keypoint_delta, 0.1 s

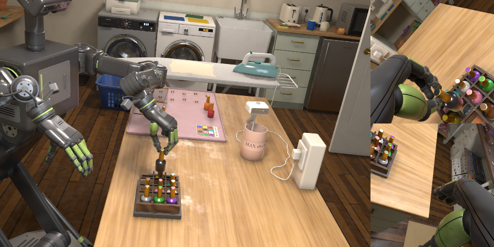R -250 569 929, 1 100 0, 97 0 -24, 96, tips 15 -12 123, 21 106 124, 4 106 125, -13 107 122, -28 104 102. L -6 604 1125, 6 100 -1, -97 6 25, 4, tips 16 -37 124, 24 -60 126, 6 -54 124, -10 -43 57, -22 -41 52. Base. Camera 1626, 4 41 91, 99 -11 0

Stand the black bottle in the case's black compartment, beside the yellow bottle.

R501500501499499500499499500t500500500 L500505499505500497496500500t502493498i498508497m500500500r500500500l500500500 B500500500
